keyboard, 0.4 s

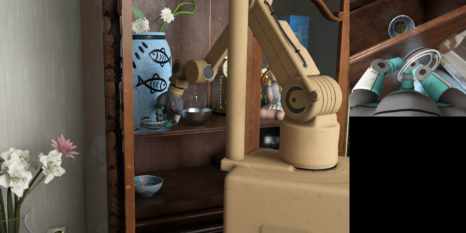R -45 309 1667, -37 91 17, -83 -40 38, 4, tips 0 -20 118, 8 5 119, -7 4 119. Camera 1162, 0 17 98, 100 0 0

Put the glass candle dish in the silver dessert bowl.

> d43 r52 s2 k4 e10 l4 x4 index -1 0 -1
